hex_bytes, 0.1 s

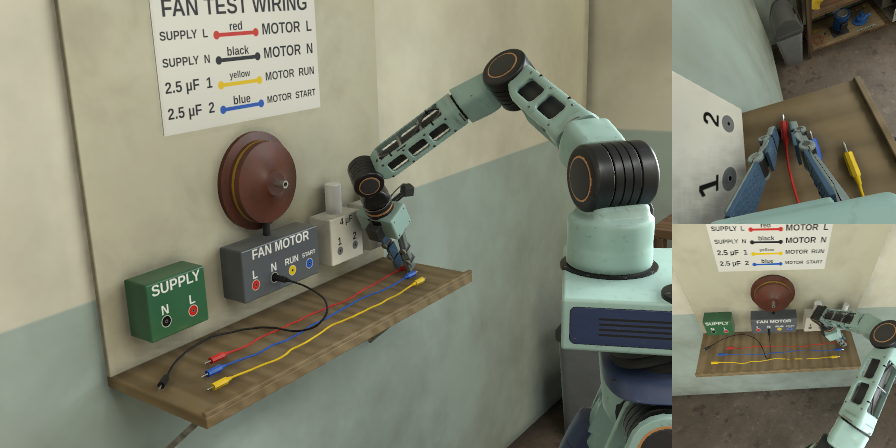R 124 563 1742, 29 83 48, 78 9 -62, 22. Camera 588, -1 26 97, 100 5 0

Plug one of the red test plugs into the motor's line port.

7FD803807800800800FFF
